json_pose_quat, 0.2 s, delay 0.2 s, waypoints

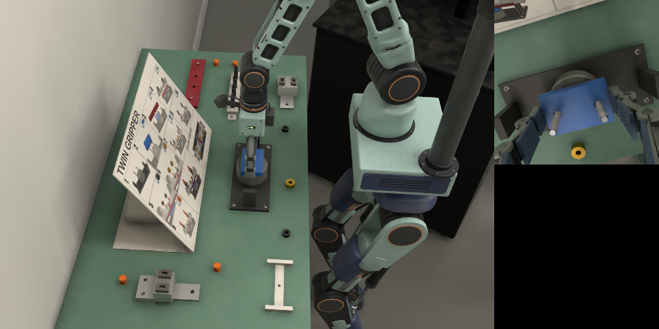R 350 40 73, 1 -1 -100, 0 -100 1, 83. Base. Camera 306 1075 1144, 4 -69 -73, -100 -7 1
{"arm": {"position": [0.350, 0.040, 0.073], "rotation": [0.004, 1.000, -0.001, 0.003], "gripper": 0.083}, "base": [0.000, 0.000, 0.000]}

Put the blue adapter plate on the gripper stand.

{"arm": {"gripper": 0.092}}
